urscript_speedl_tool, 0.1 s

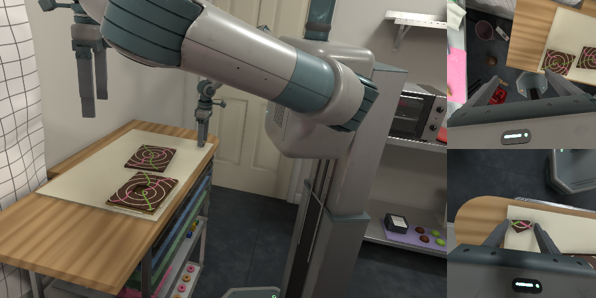R -44 605 1462, 0 100 0, -22 0 -98, 71. L -265 222 708, 0 100 0, -14 0 99, 128. Base. Camera 634, 4 40 92, 100 -10 0

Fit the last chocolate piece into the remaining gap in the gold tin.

speedl(in_tool([0.000, 0.000, 0.000, 0.00, 0.00, 0.00]), a=5) # right
rq_move(146) # right
speedl(in_tool([0.000, 0.000, 0.000, 0.00, 0.00, 0.00]), a=5) # left
rq_move(0) # left
set_base([0.000, 0.000, 0.00])
